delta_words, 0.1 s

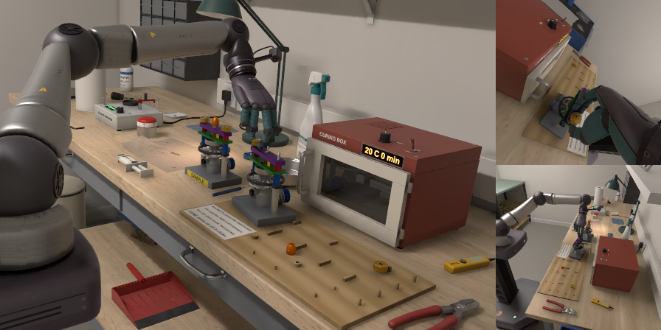R 43 295 1090, 0 100 0, 52 0 -86, 30, tips 15 24 124, 24 69 125, 7 70 125, -10 40 66, -21 39 59. Base. Camera 456, 2 31 95, 100 -7 0

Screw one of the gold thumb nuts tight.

R left 1 up 1 ccw 31 open 1t500500500i500500500m500500500r500500499l499500500
